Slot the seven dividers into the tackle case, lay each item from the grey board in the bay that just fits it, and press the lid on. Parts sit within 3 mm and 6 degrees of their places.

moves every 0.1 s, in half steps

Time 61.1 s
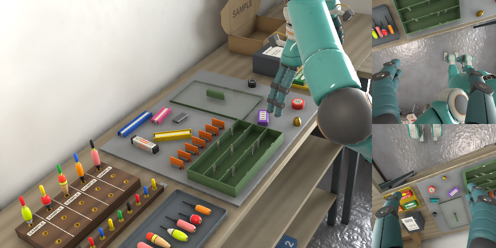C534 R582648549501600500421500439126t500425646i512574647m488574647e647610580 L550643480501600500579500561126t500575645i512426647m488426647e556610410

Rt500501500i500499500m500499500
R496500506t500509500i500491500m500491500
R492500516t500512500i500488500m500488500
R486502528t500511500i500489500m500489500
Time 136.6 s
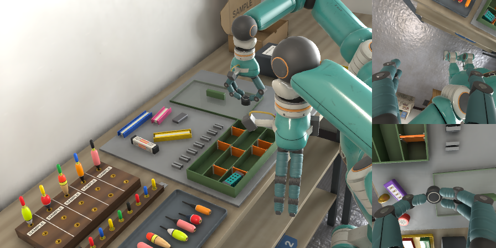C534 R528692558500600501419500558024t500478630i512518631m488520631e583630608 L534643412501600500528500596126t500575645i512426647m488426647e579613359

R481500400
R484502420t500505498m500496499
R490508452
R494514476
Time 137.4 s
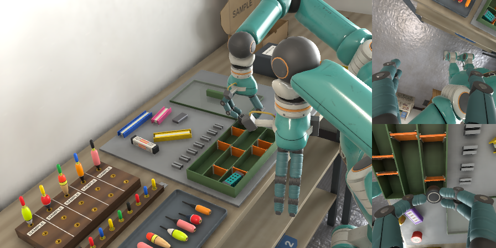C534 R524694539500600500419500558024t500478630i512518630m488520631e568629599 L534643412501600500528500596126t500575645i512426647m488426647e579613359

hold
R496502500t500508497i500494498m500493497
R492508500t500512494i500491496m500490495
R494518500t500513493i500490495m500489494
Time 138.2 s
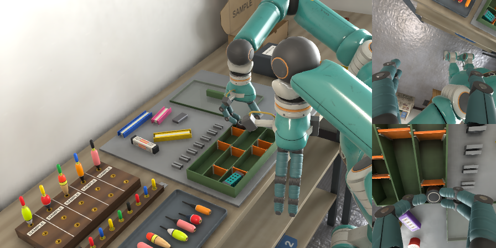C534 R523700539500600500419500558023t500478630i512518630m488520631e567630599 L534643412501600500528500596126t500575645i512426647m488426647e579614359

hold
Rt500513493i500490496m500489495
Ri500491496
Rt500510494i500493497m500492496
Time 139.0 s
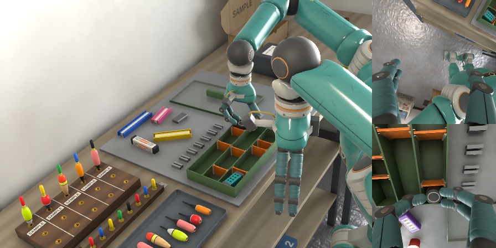C534 R523700539500600500419500558024t500477631i512518631m488520631e567630599 L534643412501600500528500596126t500575645i512426647m488426647e579614359

Rt500493500i500509500m500508500
Rt500495499m500506500
hold
Rt500500499
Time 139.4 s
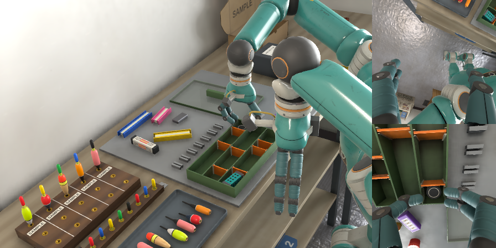C534 R523700539500600500419500559038t500471630i512526631m488526631e567630599 L534643412501600500528500596126t500575645i512426647m488426647e579614359

hold
hold
R500498500
hold
R500496500
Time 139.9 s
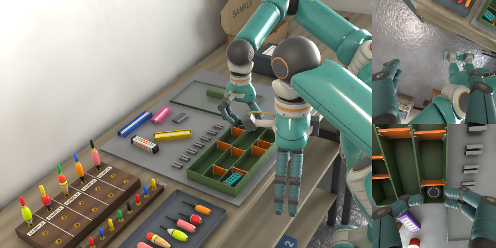C534 R523700539500600500419500558038t500472630i512527631m488527631e567630599 L534643412501600500528500596126t500575645i512426647m488426647e579614359

R500492500
R500488500
R498486500t500501500m500499500
R486484500500506500500t500504499i500497499m500497499
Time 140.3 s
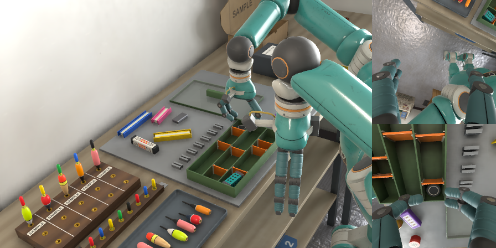C534 R523697540500600500419500559037t500472629i512527631m488527631e567629599 L534643412501600500528500596126t500575645i512426647m488426647e579614359

R468486502500516500500t500503500i500497500m500497500
R434492502500532500500t500504499i500497499m500497499
R402498503500548500500t500507497i500494498m500494498e450500458
R386502505500554500500t500499500i500499500m500499500e442502448
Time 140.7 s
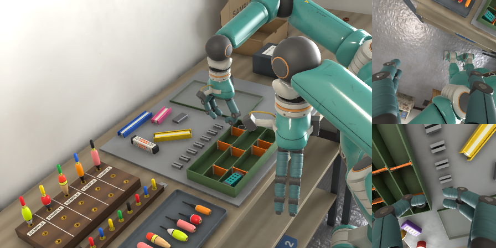C534 R506695540500600500439500579027t500478628i512522629m488522630e561629594 L534643412501600500528500596126t500575645i512426647m488426647e579613359

R382502505500556500500t500498501i500501501m500501501e436512440
R382502505502558500500e438516434
R386502503502556502500e438518426
R402500503502548502500m500501500e452518432
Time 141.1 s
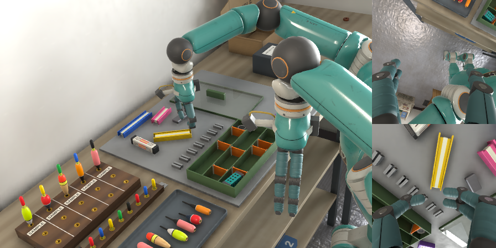C534 R481695541501600500477500597031t500475629i512524631m488524631e547632579 L534643412501600500528500596126t500575645i512426647m488426647e579613359

R422502504502538502500e460520438
R450508502500524502500e474516458
R476516502500512502500
R490512502
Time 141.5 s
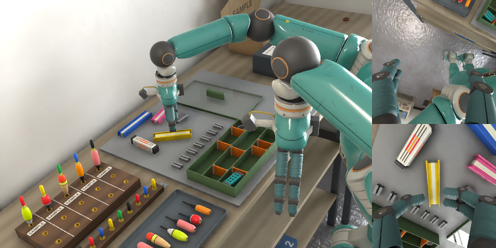C534 R471697541501600500492500600032t500475629i512524631m488524631e540636569 L534643412501600500528500596126t500575645i512426647m488426647e579613359

R498506500502502502500
R500502500
R500500500500500500500
hold
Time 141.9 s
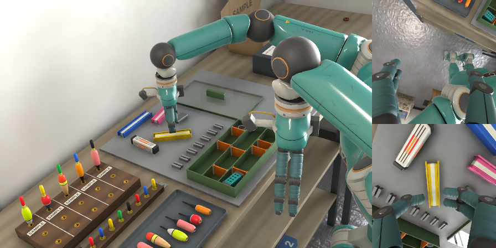C534 R471698541500600500493500600032t500475629i512524631m488524631e540637569 L534643412501600500528500596126t500575645i512426647m488426647e579613359

hold
R496518500
R492534500500502500500
R494536500
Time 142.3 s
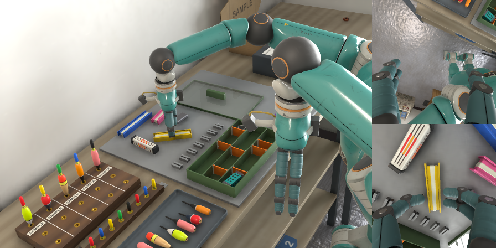C534 R470702541500600500494500600032t500475629i512524631m488524631e539639568 L534643412501600500528500596126t500575645i512426647m488426647e579613359

R498526500
R500514498
R500506498t500505500i500496500m500496500
R500504500i500495500m500495500
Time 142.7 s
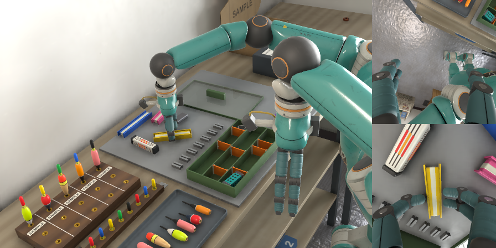C534 R470705541500600500494500600028t500477629i512522631m488523631e539641568 L534643412501600500528500596126t500575645i512426647m488426647e579613359

Rt500505500i500495500m500495500
Rt500503500i500495500m500495500
Ri500495500m500495500
Rt500498499i500499499m500499499
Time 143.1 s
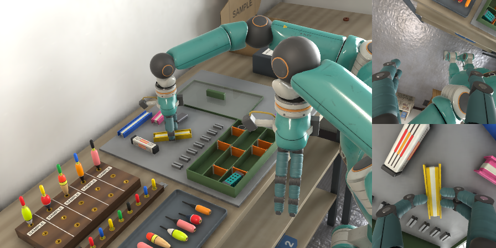C534 R470705541500600500494500600022t500479630i512518631m488518631e539641569 L534643412501600500528500596126t500575645i512426647m488426647e579613359

Rt500501498i500498499m500498499
hold
Rt500505499i500496499m500496499
R500496500t500505498
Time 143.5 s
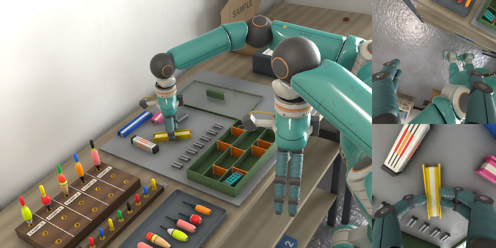C534 R470705541500600500494500600022t500479629i512518631m488518631e539641569 L534643412501600500528500596126t500575645i512426647m488426647e579613359

R500480500t500506498i500495498m500495498
R504460498500498500500t500507497i500494498m500494498
R528444490500484500500
R556438482500468500500e532450536
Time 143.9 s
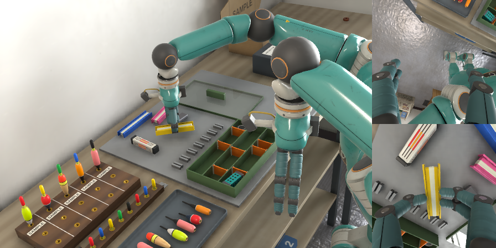C534 R474696539500600500485500599021t500479630i512517631m488517631e541637570 L534643412501600500528500596126t500575645i512426647m488426647e579613359

R584458474500458500500e546454554
R606486469500454500500e548468560
R616498465498450498500e546478556 L500500500
R618498463498448498500e542482546
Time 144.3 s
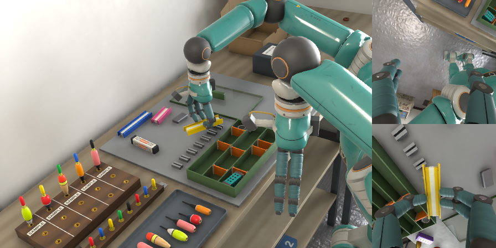C534 R498692533500600500451500587021t500479630i512517631m488517631e551629582 L534643412501600500528500596126t500575645i512426647m488426647e579613359

R618500461500450498500e538486538
R616500463500452498500e532488530
R602500469498456498500e526490522
R582500474498464498500
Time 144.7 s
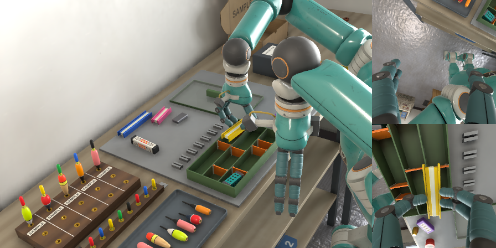C534 R522693525499600500424499565021t500479630i512517631m488517631e558625589 L534643412501600500528500596126t500575645i512426647m488426647e579613359

R552508482500476498500
R526514490500486498500
R510514496
hold
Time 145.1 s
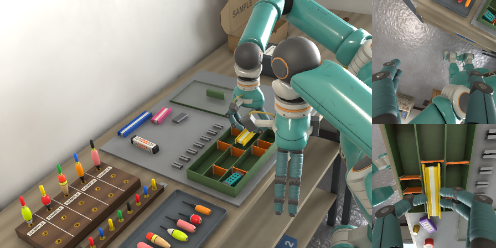C534 R527695524500600500419500558021t500479630i512517631m488517631e559626590 L534643412501600500528500596126t500575645i512426647m488426647e579614359

R500502500
hold
hold
R498514502
R498526502
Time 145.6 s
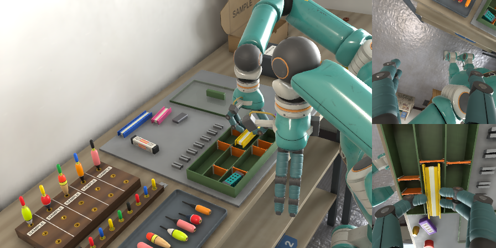C534 R527697524500600500419500558021t500479630i512517631m488517631e559627590 L534643411501600500528500596126t500575645i512426647m488426647e579613359

R500526502
R500518500
hold
hold
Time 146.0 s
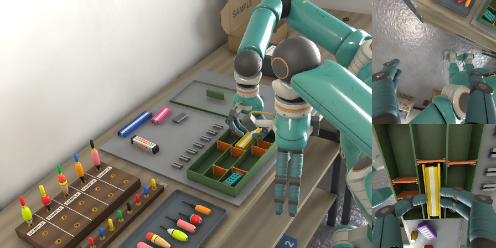C534 R527700524500600500419500558021t500479630i512517631m488517631e558629591 L534643412501600500528500596126t500575645i512426647m488426647e579613359

R500500500
hold
Rt500505498i500496498m500496498
Rt500502499i500498499m500499499
R500498500t500499500i500501500m500501500
Rt500498500i500502500m500502500
Rt500496500i500504500m500504500
